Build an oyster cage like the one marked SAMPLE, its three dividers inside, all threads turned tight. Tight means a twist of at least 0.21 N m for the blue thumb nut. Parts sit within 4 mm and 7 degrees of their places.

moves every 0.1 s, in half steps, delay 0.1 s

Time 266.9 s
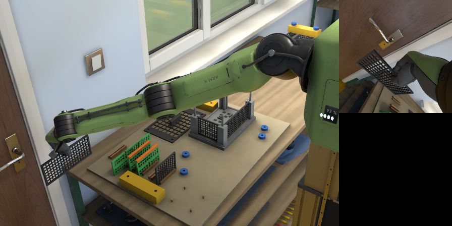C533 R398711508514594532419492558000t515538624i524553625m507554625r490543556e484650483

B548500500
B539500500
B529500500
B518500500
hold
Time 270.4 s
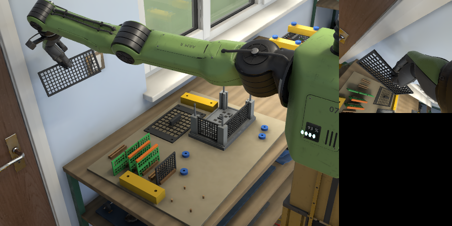C533 R413643550542590513435519574000t515538624i524553625m507554625r490543556e474605494

R565454582480490505500
R569464581482490508500
R570472583485488511500
R572482583487486513500
R577492582488484516500
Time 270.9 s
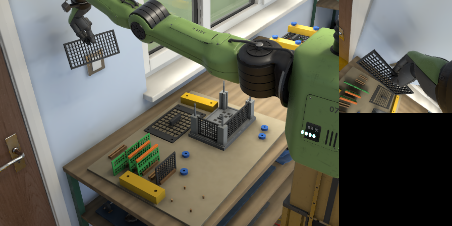C533 R430634571533594503426524563000t515538624i524553625m507554625r490543556e486599509

R580500579490484516500
R582508578492486517500
R583518574496488517500
R582526569498488516500
R583532563500490516500
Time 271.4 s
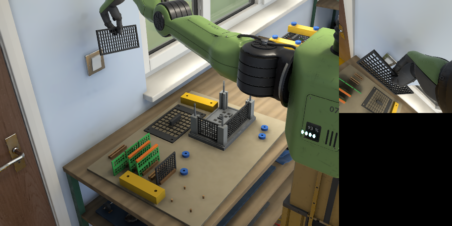C533 R451638591518598500416516551000t515538624i524553625m507554625r490543556e501605521

R584538560503492515500
R585544556505494514500
R585550549507494512500
R584554545508496510500
R585558541510500509500
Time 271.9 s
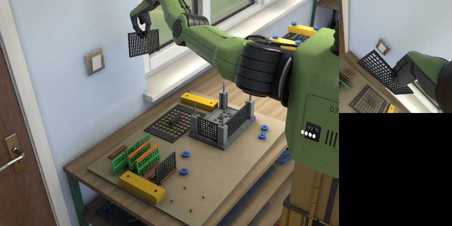C533 R473650605506600505412503547000t515538624i524553625m507554625r490543556e512618527

R586560535511500507500
R586564529511502505500
R585564525512504503500
R584566520514506503500
R585568516514506501500
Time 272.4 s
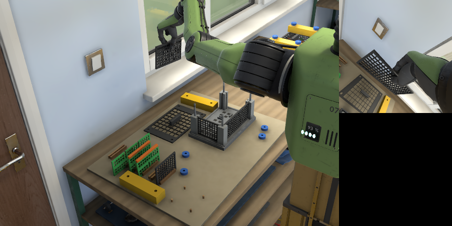C533 R495667613501599516413493548000t515538624i524553625m507554625r490543556e520634526

R584570510515508497500
R583570508514510495500
R584572502514512493500t503514495m499492496
R583570498514512491500
R578564494514512491500
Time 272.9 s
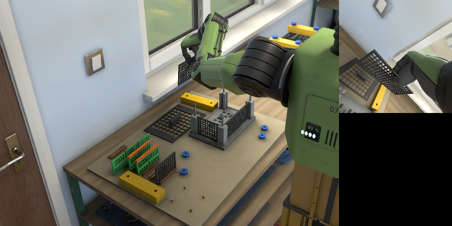C533 R517686614507596528417490555000t516538624i524553625m507553625r490543556e524649520

R567556494513512491500
R555544493508510492500
R541532493506508493500
R523518497503504495500
hold
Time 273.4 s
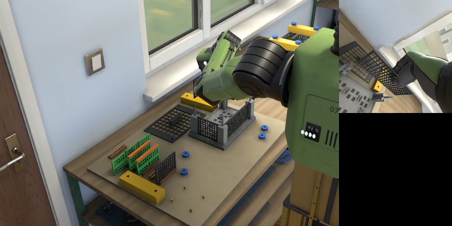C533 R529696613515593534421490560000t516538624i524553625m507553625r490543556e525657515

hold
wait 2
R500504500e498506500
R500510500e498514500
R500512498500500500500e498514500
hold
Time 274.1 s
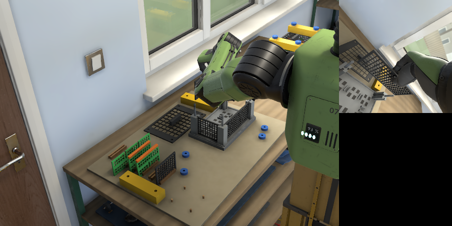C533 R529698613515593534421491560000t516538624i524553625m507553625r490543556e525659515

hold
R500498500
hold
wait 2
R500498502499498498500
R501498502499496498500
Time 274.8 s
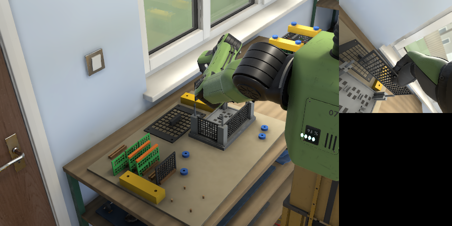C533 R529698613515593534420491559000t516538624i524553625m507553625r490543556e525659515

R501498502
hold
hold
R500500500
R500508500e501508502
R500524500t501514495m499493496e501526502
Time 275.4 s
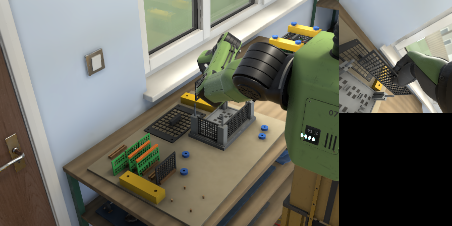C533 R529699614516593534419492559000t516538624i524553625m507553625r490543556e526659516

R502542500e502540500
R500550500e502546500
R500552500e502546500
R500548500e502546500
R502536499e501542502
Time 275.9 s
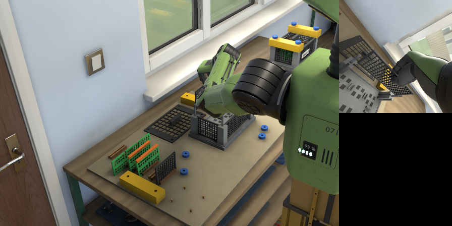C533 R529711614516593534419492559000t515538624i524553625m506553625r490543556e526671516

R502518499e501524502
R500502500500500500500
R500498500
hold
hold
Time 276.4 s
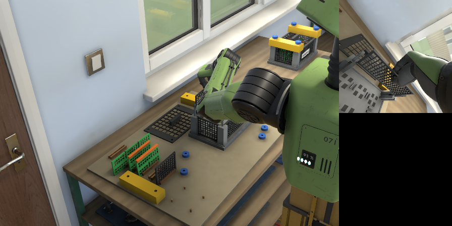C533 R529714614516593534419492559000t515538624i524553625m506553625r490543556e526674516

hold
R500498498498500500500
R502498499498500501500
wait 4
R500502500
R500504500
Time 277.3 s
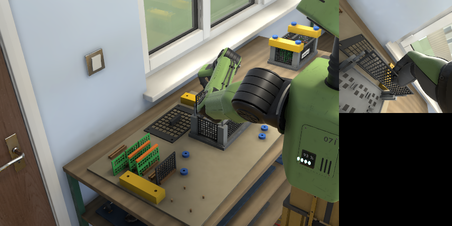C533 R530714614515593533420493559000t515538624i524553625m506553625r490543556e527674516

R500506500e500508500
R500506500e500510500
R500506500e500510500
R500506500m500494497e500506500
R500508498e500508500
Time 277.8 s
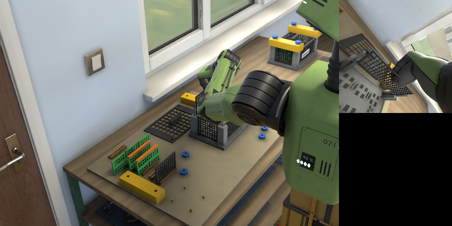C533 R529715614515593533419493559000t515538624i524553625m506553625r490543556e527676517

R500506498e500506500
R500504500e500504500
R500502500
hold
hold
